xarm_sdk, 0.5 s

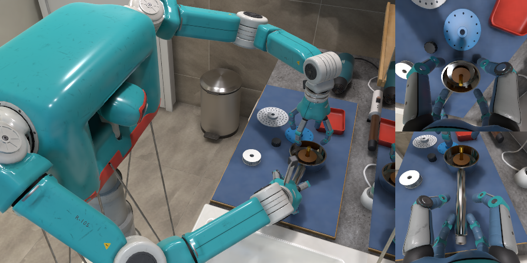R 508 93 49, 9 77 -64, 64 -53 -55, 46, tips 0 -36 123, 35 0 123, 0 24 125, -24 0 125. L 518 284 91, 1 0 -100, 38 92 0, 79, tips 0 46 123, 46 0 123, 0 -46 123, -46 0 123. Base. Camera 544 -600 832, -28 70 -66, 93 36 -2
right.set_servo_cartesian([508.3, 93.0, 48.9, -139.2, -32.9, 25.3])
right.set_gripper_position(309)
right.move_thumb(0.0, -35.5, 123.4)
right.move_index(35.1, 0.0, 123.0)
right.move_middle(0.0, 23.7, 125.3)
right.move_ring(-24.1, 0.0, 125.3)
left.set_servo_cartesian([518.5, 284.2, 91.0, 179.7, 0.2, 157.6])
left.set_gripper_position(533)
left.move_thumb(0.0, 46.4, 122.9)
left.move_index(46.2, 0.0, 123.1)
left.move_middle(0.0, -46.0, 123.1)
left.move_ring(-45.9, 0.0, 123.2)
base.move(0.0, 0.0, 0.0)

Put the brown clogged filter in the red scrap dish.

right.set_servo_cartesian([508.3, 93.0, 49.0, -139.2, -32.9, 25.3])
right.set_gripper_position(209)
right.move_thumb(0.0, -35.7, 123.4)
right.move_index(35.6, 0.0, 123.6)
right.move_middle(0.0, 15.8, 122.6)
right.move_ring(-15.8, 0.0, 122.7)
left.set_servo_cartesian([517.7, 285.7, 48.1, 180.2, 0.0, 157.6])
left.move_thumb(0.0, 46.5, 122.8)
left.move_index(46.0, 0.0, 122.7)
left.move_middle(0.0, -46.4, 122.5)
left.move_ring(-45.9, 0.0, 122.8)
